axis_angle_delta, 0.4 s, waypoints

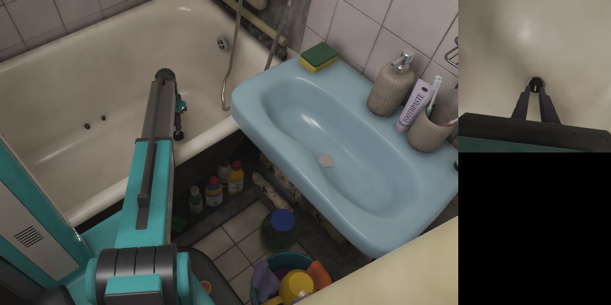R 493 665 79, 2 -6 -100, -25 97 -6, 22. Camera 40 -263 1379, 35 44 -83, 80 -60 2

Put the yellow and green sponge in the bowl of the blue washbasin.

position: -0.8 -2.4 9.7; rotation: 0.85 0.14 -0.51 3.5; gripper: 3.5
